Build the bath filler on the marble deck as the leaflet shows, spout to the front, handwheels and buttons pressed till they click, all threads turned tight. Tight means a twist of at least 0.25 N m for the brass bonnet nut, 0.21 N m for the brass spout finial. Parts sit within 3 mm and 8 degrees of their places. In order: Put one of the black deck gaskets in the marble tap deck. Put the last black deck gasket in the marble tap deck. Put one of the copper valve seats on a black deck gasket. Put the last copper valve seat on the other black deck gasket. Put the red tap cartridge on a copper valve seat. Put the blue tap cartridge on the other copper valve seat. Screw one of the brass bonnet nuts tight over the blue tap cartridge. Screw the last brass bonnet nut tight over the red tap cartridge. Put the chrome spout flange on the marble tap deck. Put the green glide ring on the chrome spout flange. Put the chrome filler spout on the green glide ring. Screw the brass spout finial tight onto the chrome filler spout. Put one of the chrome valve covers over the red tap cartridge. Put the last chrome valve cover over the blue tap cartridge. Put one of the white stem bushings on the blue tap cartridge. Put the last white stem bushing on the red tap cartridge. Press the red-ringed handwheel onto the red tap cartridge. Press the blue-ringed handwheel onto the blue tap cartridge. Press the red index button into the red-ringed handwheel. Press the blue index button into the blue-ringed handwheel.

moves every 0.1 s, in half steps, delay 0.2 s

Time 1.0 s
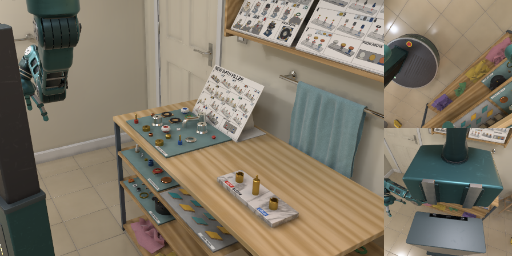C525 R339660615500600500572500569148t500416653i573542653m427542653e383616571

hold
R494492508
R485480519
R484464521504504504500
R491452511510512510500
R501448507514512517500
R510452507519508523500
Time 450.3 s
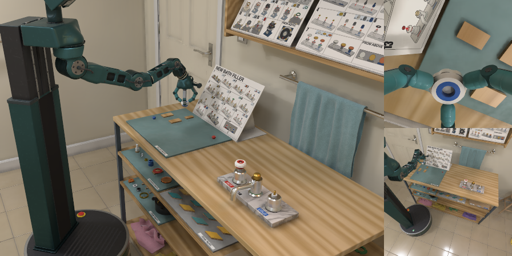C525 R494704768500600500412501452039t500472637i524514637m476514636e432655713

R500446500t500508496i491494495m509494495
R500466500i490493495m509494495
R500486500t500509495i489493494m510493494
Ri489492493m511493494
Ri488492492m511493493
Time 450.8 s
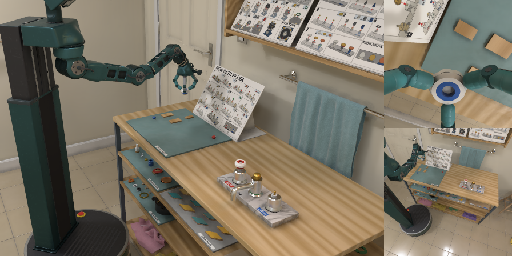C525 R494687768500600500412500452039t500472637i524514637m476514636e434649714

Rt500510494i487492492m512492493
R499498499t500511494i487491491m513492492
Ri486491491m513491492 B500500494
Rt500512493i485490490m514491491 B500500484
R501500499 B500500471
R503500497t500513492i484489489m515490490 B500500459
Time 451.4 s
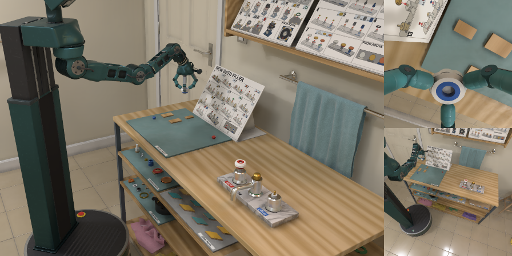C525 R494686767500600500412500452039t500472637i524514637m476514636e434648714

R503498494i484489489m516490490 B500500448
R502498496t500514492i483489488m517489489 B500500439
Ri482488488m517489489 B500500432
Rt500515491i482488487m518489488 B500500426
R501498499i481487486m518488487 B500500421
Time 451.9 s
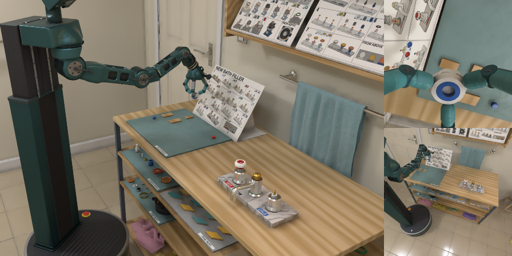C525 R509686744500600500406500466039t500472637i524514637m476514636e441648701

R500498497t500516490i481487486m519488487 B500500418
Ri480487485m520488486 B500500417
Rt500517490i479486485m520487486 B500500418
Rt500517489i479486484m521487485 B500500420
Rt500518488i478486483m521487484 B500500425
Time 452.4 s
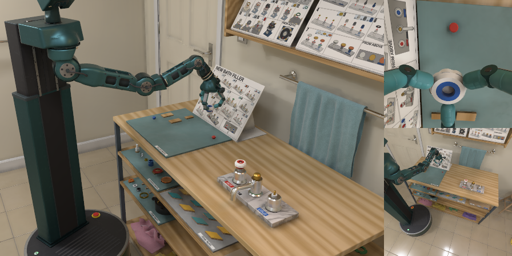C525 R526686698500600500400500494039t500472637i524514637m476514636e449648676

Ri478485483m522486484 B500500433
Rt500519487i477485482m522486483 B500500441
R500500503i477485482m523486483 B500500450
Rt500520487i476484481m523485482 B500500460
Rt500520486i476484480m524485481 B500500472
